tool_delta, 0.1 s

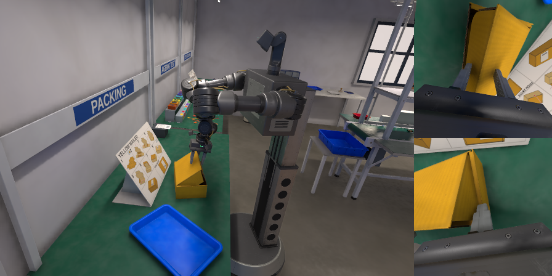R -18 683 1171, -34 91 -23, -20 17 96, 0. L -6 624 1041, -15 99 -2, -97 -15 -17, 48. Base. Camera 774, 3 42 91, 100 -8 0

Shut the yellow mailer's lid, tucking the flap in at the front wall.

R495503511499498500500 L500502512480501500496 B500500500
